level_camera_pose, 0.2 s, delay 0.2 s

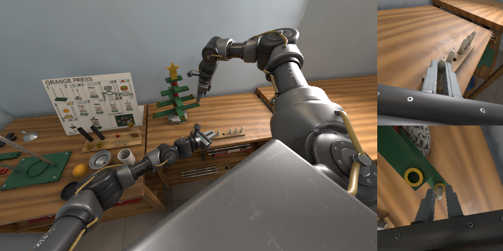R 58 481 621, -20 98 1, 9 0 100, 20. L 128 550 408, 73 31 61, 64 0 -77, 11. Camera 592, 0 76 65, 100 0 0
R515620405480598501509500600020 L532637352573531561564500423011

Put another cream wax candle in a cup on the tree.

R522614399469595503509500600026 L524629351566531569572500431007
